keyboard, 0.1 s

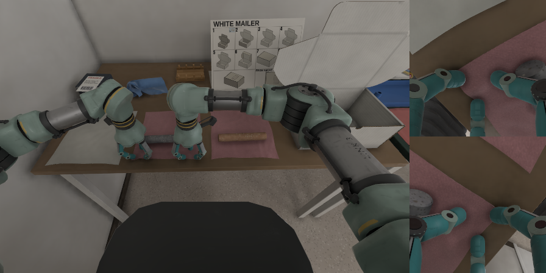R -51 523 360, -1 100 0, 0 0 -100, 33, tips 0 -24 147, 21 12 146, -22 13 147. L -228 523 361, 0 100 0, 0 0 100, 34, tips 0 25 146, 21 -13 146, -22 -13 147. Base. Head 0 50. Camera 538, 0 77 64, 100 0 0

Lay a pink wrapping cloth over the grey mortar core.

R> w1 x8 thumb 0 2 0 index -2 -1 0 middle 1 0 0 L> w1 x7 thumb 0 -2 0 index -1 1 0 middle 1 1 0
